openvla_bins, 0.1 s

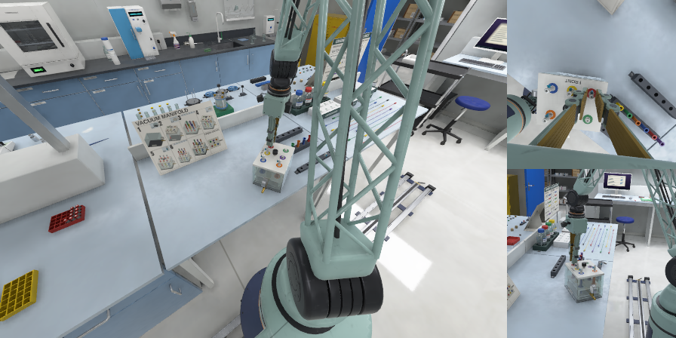R 89 -145 847, -4 66 75, 40 -68 62, 22. Base. Head -33 48. Camera 727, 0 -67 -74

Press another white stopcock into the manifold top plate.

129 124 124 128 128 128 32 128 128 128 128 128
